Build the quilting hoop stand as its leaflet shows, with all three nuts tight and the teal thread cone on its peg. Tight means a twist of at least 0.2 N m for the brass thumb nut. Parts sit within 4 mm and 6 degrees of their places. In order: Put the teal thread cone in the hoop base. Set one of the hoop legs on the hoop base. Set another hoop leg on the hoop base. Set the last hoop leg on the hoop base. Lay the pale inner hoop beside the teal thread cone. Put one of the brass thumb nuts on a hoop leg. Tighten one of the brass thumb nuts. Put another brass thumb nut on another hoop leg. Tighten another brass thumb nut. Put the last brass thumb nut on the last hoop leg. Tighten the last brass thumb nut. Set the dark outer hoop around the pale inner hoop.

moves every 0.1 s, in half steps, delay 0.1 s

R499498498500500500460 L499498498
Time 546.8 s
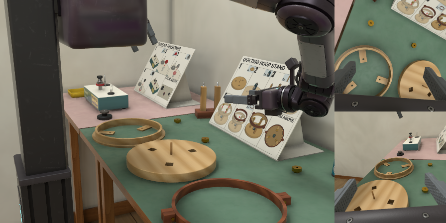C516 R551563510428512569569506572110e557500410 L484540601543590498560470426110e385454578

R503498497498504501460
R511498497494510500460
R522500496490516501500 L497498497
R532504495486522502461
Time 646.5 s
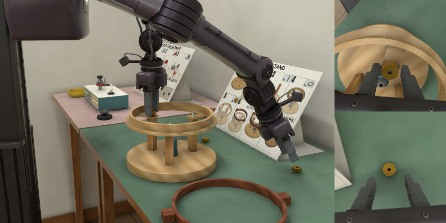C516 R589605504548587507515500401046e504507456 L490582533500600500541500591026e496486601

hold
hold
hold
L496500501500526500500
L496500501500570500500
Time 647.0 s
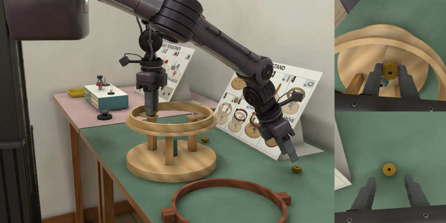C516 R589605504548587507515500401046e504507456 L490582533500600500548500588026e496485601

L496498501500598500500e504476493
L496498501500606500500
L498500501500608500500e505468488
L498498501500608500500
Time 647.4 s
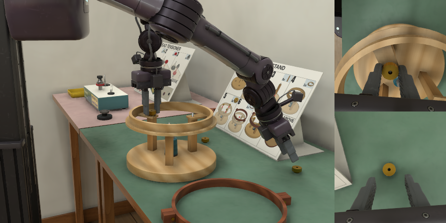C516 R589606504548587507515500401046e504507456 L490582533500600500598500518026e497479598

L496498501500608500500
L496498501500608500500e502468485
L496498501498608501500
L496498501500608500500e501466481
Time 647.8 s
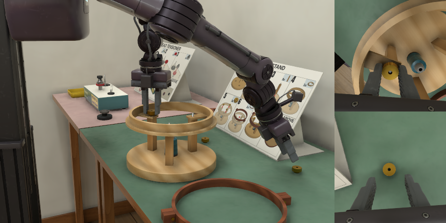C516 R589606504548587507515500401046e504507456 L490582533500600500580500440026e497473595

L496498501500606500500
L499498502501608502500
L499498502501608502500e497466476
L497498503500606500500
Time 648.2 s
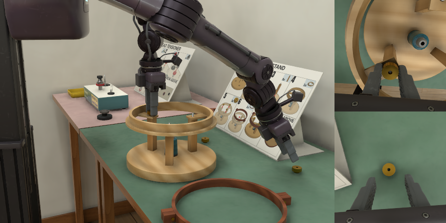C516 R589606504548587507515500401046e504507456 L490582533500600500520500402026e497465590

L497498503500582500500
L497498503500540500500
hold
hold
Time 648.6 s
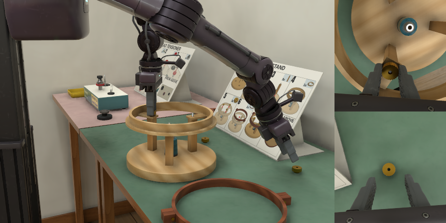C516 R589606504548587507515500401046e504507456 L490582533500600500482500402026e496462588

L498498501500524500500
L498498501500550500500
L498498501500558500500e496482478
L496498501500558500500
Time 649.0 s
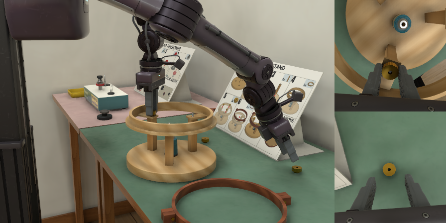C516 R589605504548587507515500401046e504507456 L490582533500600500449500414026e496459586

L497498503500558500500
L497498503500560500500
L497498503500560500500
L497498503500558500500
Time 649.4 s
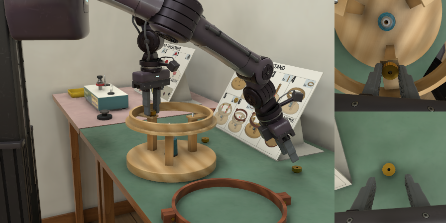C516 R589606504548587507515500401046e504507456 L490582533500600500419500441026e495456582

L496498501500558500500e492478480
L496498501500560500500e497492490
L498498501500560500500e502504506
L498498501500558500500
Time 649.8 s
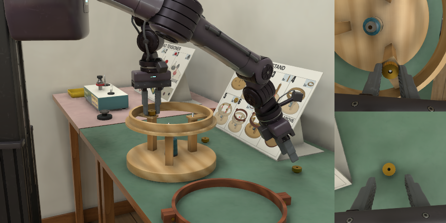C516 R589605504548587507515500401046e504507456 L490582533500600500402500481026e494454580

L497498503500544500500
L496498501500528500500
L498498501498520501500e502506508
L498498501498520501500e505512517
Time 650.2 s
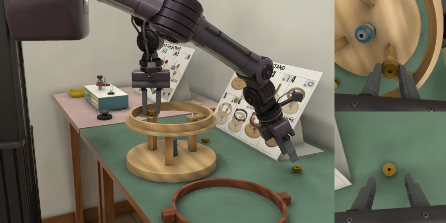C516 R589605504548587507515500401046e504507456 L490582533500600500400500507026e494453579

L498498501500520500500
L496498501500518500500
hold
L496498501500504500500
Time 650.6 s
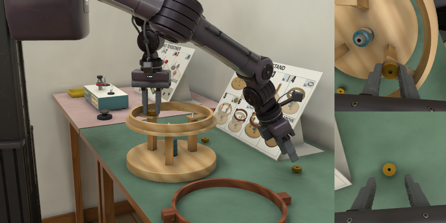C516 R589606504548587507515500401046e504507456 L490582533500600500402500518026e494453580

hold
hold
L496498501500522500500
L496498501500544500500e502504506
L496498501500552500500e504510513
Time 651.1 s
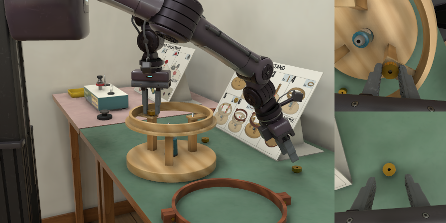C516 R589606504548587507515500401046e504507456 L490582533500600500406500534026e494453580

L499498502500548500500
L497500503500530500500
hold
hold
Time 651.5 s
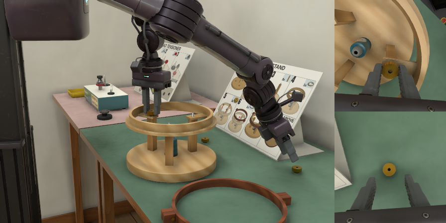C516 R589605504548587507515500401046e504507456 L490582533500600500416500555026e494453580

hold
R506512505 L499498502500500500515
R514528506
R517538507
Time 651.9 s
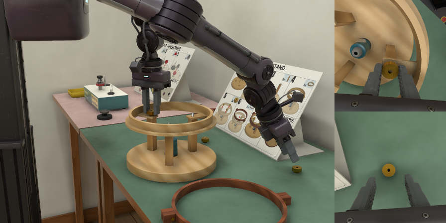C516 R590608504548587508515500401046e504509461 L490582533500600500416500555026e494453580

R516536506
R511528503 L496500501
R507518502500502500467
R500508500
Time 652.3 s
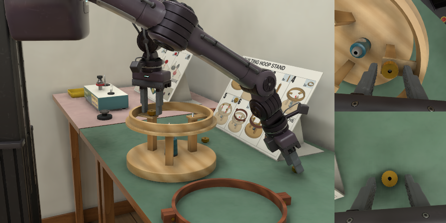C516 R595616505548588508515500401046e502514476 L490582534500600500416500555041e494453579

R496500501 L498498501
hold
hold
hold
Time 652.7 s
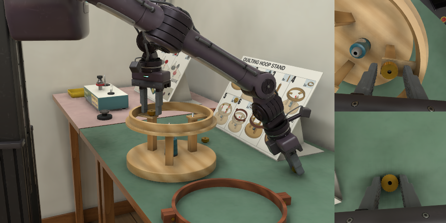C516 R595617505548588507514500401026e501515480 L490582533500600500416500555041e494453579

hold
hold
hold
R493482498 L498486501
R490468501500498500500 L498474501
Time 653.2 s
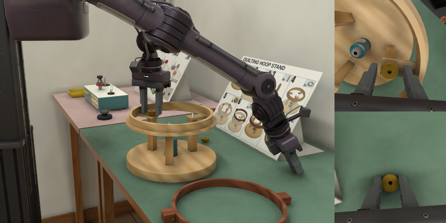C516 R595616505548588507514500401026e502514477 L490581533500600500416500555041e494452580

R476458511500494500500 L498466501
R459456523500492500500 L496462499
R450454530500490500500 L497462503498498501500
R439446539500486500500 L498464515496486499500
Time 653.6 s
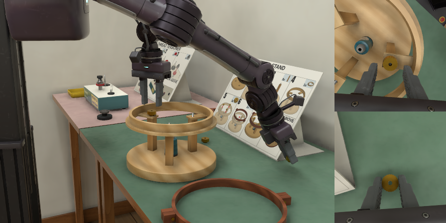C516 R587606510547587510521500402026e505508460 L490572534500600499415500553041e491447583

R428438547500482500500 L503466530493474498500
R425434548500482500500e502464458 L509474543491468498500
R422436547500482500500e503464468 L511486551491464497505
R419438543501482502500e499472469 L516492552491464497500
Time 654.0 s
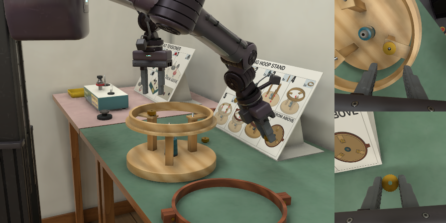C516 R572593519547587516532500405026e505500448 L492567542503600494406505533041e488443598

R415438538501480502500e498476471 L519496551491464497500e484528593
R415438536500480500500 L525502549491464497500e483552603
R414440534500482500500 L527506548491464497500e478560599
R412442533501482502500 L530508545491464497500e472560588
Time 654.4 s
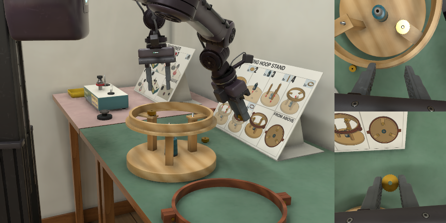C516 R554580526544587522546500411026e504495441 L498568553508599488400508505046e483452619

R407448532499482502500 L534512544491464497500e469562578
R408456528498482501500 L537516539491466497500e470564566
R411468525500484500500 L538520535491466497500e471554550
R426494518500486500500 L539524532491464497500e477544534
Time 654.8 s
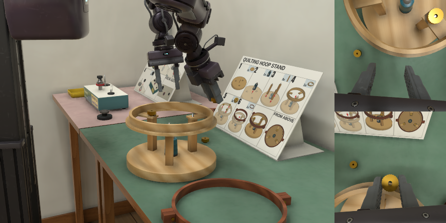C516 R534570532540587528557500418026e503491439 L506571562514598483403510477046e476465634

R445516512501488502500 L541524525493464496500e483548526
R467524508501492502500 L542530521493464496500
R484524503500494500500 L541534519491464497500
R494514500 L538536516491464497500
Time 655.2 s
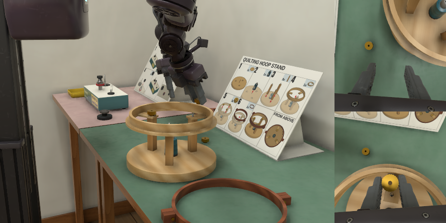C516 R526575534538588530563500422026e503494440 L517579568522596481415509448046e473474638

L535538510490464495500
R498498499 L531542507490464495500
L531544505491464497500
L528546502491464497500
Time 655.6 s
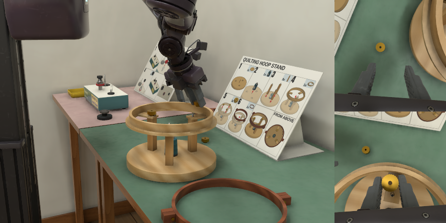C516 R526575534538587530563500422026e503494440 L524588570529594481431507428046e473481638

L525548501490464495500
L521548500490466495500
L516546499491468497500
L511538497493474498500
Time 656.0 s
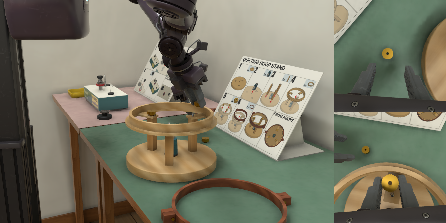C516 R526575534538587530563500422026e503494440 L529599570536592483452503412046e474490636

L508530498495478497500
L504522499495484497500
L501514498497490497500
L499506498499494498500
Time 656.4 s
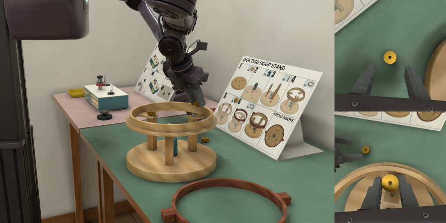C516 R526575534538587530563500422026e503494440 L531605570540591485464500407046e475495634

L499500498500498500500
hold
L498498501
R497500497
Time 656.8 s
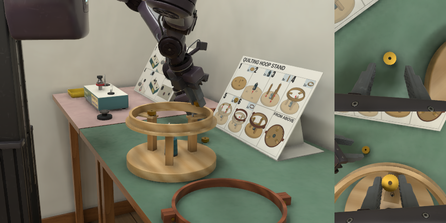C516 R526575534538587530563500422026e503494440 L531605570539591485465500406046e475495634

R489504491
R478508484
R478510482
R481510485
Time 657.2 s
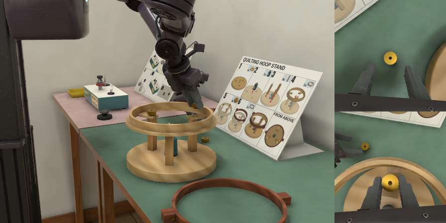C516 R523577531538587530563500422026e501495437 L531605570539591485465500406046e475495634

R489508491
R497506497
R498506501
R498508501
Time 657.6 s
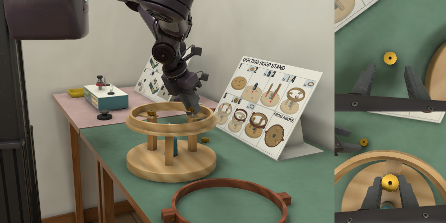C516 R522579531538587530563500422026e501496436 L531605570539591485465500406046e475495634

R498508499
R498508499
R498506499
hold
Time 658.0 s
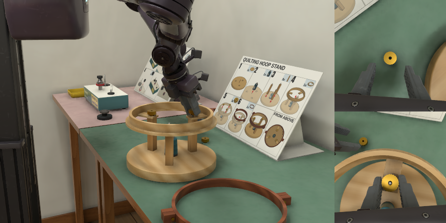C516 R522581530538587530562500422026e500497436 L531605570539591485465500406046e475495634

hold
hold
R498498499500500500510
R498498499500500500508
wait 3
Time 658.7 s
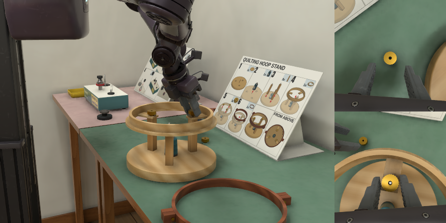C516 R522581530538588530563500422036e500497436 L531605570539591485465500406046e475495634

hold
R498500499495500506500
R498502499488500516500
R498502499482500522500
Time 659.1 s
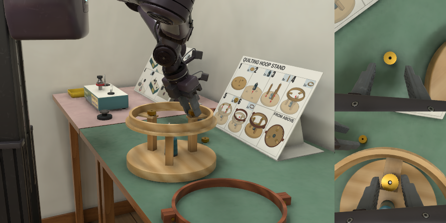C516 R522581530531592525563500422034e502496439 L531605570539591485465500406046e475495634

R498500499478500525500
R496500499479500527500
R496502499479500527500e522488560
R495502497478500525500e524474564
